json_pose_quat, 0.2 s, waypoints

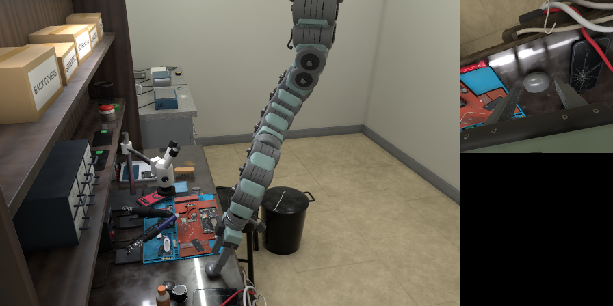R 419 126 51, 38 -3 -92, 9 100 0, 74. Base. Camera 546 987 856, -18 -88 -44, -98 20 0
{"arm": {"position": [0.419, 0.126, 0.051], "rotation": [0.194, 0.044, 0.980, -0.008], "gripper": 0.074}, "base": [0.000, 0.000, 0.000]}

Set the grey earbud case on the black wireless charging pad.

{"arm": {"position": [0.417, 0.127, 0.052], "rotation": [0.213, 0.043, 0.976, -0.011]}}
